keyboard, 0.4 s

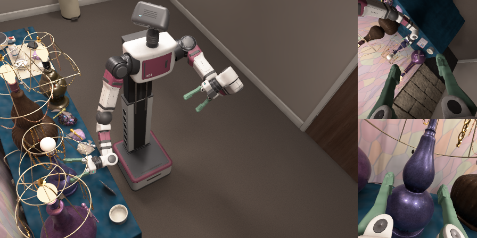R -376 1316 673, -87 -18 -46, -46 0 89, 100. L 191 1012 906, -69 65 -31, 70 70 -9, 83. Camera 1460, 10 78 62, 99 -12 0

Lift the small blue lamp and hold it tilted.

R> a34 r7 s17
